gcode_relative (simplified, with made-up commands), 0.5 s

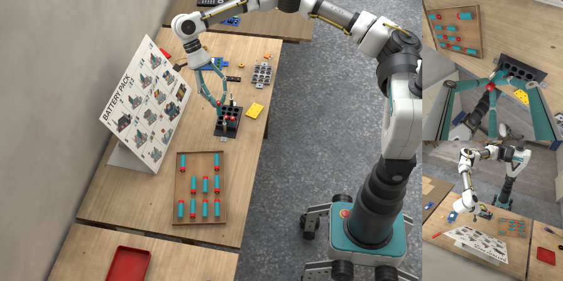R 620 -134 934, -42 42 -81, -33 -90 -29, 15, tips 0 -14 199, 10 6 198, -13 8 199. Base. Camera 380 973 2176, 15 -60 -79, -98 -17 -6

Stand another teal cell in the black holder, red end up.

G91 G1 X0.0 Y0.2 Z-31.1 A0.0 B0.0 C0.0 S0.1
